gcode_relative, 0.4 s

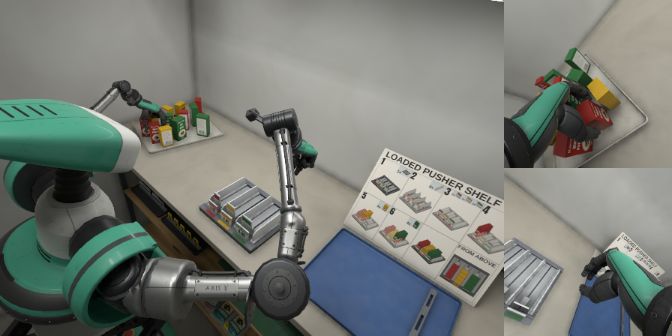R 542 -237 280, -1 1 -100, 100 0 -1, 15, tips 16 32 124, 23 61 126, 7 62 125, -10 40 66, -21 39 60. L 553 541 88, 0 0 -100, -94 34 0, 56, tips 15 -11 124, 24 -82 126, 6 -82 125, -10 -41 66, -21 -39 60. Base. Camera -18 -588 772, 60 53 -60, 70 -72 6

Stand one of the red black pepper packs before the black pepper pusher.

T1 G91 G1 X0.0 Y0.0 Z0.0 A0.0 B0.0 C0.0 S15.4
T2 G91 G1 X-0.7 Y-0.1 Z-0.5 A0.0 B0.0 C0.0 S29.2
T2 M100 (thumb) 0.0 -5.5 0.1
T2 M100 (index) 0.0 7.2 0.0
T2 M100 (middle) 0.5 6.7 0.0
